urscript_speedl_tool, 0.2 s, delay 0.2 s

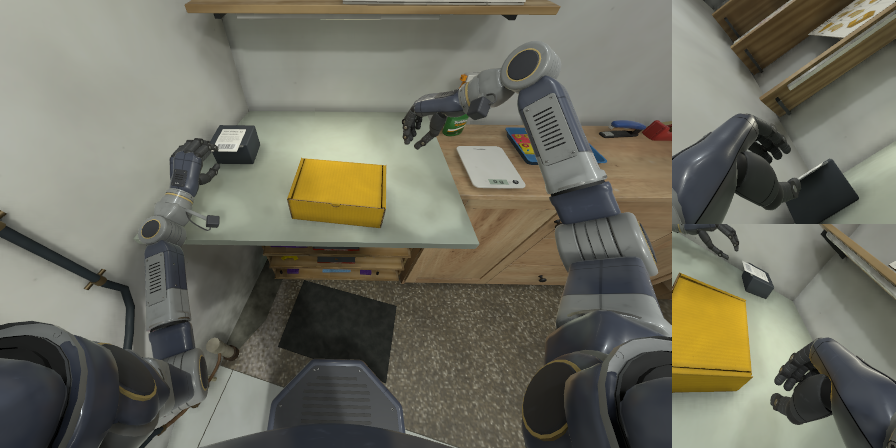R 190 344 511, -14 98 11, -78 -17 60, 10, tips 15 34 124, 21 59 125, 4 60 125, -12 60 121, -28 62 109. L -330 407 528, 16 35 92, -8 94 -34, 34, tips 15 -23 124, 21 -71 125, 4 -71 125, -13 -72 122, -27 -74 109. Base. Camera 506, 0 80 60, 100 0 0

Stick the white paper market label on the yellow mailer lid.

speedl(in_tool([-0.002, 0.000, 0.001, 0.00, 0.00, 0.00]), a=5) # right
rq_move(227) # right
set_thumb([0.000, 0.000, 0.000]) # right
set_index([0.000, 0.000, 0.000]) # right
set_middle([0.000, 0.000, 0.000]) # right
set_ring([0.000, 0.000, 0.000]) # right
set_little([0.000, 0.000, 0.000]) # right
speedl(in_tool([-0.001, 0.009, 0.017, 0.00, 0.00, 0.00]), a=5) # left
rq_move(166) # left
set_thumb([0.000, 0.000, 0.000]) # left
set_index([0.000, 0.000, 0.000]) # left
set_middle([0.000, 0.000, 0.000]) # left
set_ring([0.000, 0.000, 0.000]) # left
set_little([0.000, 0.000, 0.000]) # left
set_base([0.000, 0.000, 0.00])
